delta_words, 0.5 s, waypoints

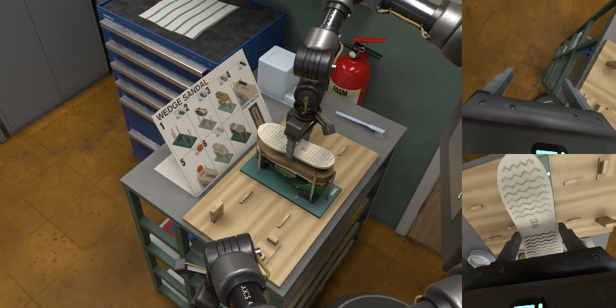R 188 901 844, -4 100 2, -63 -1 -78, 75. L -72 930 410, -36 92 16, 40 0 92, 98. Base. Camera 1096, 0 74 67, 100 0 0

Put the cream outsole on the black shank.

R right 3 down 14 tipaway 0 close 10 L right 0 B500500500
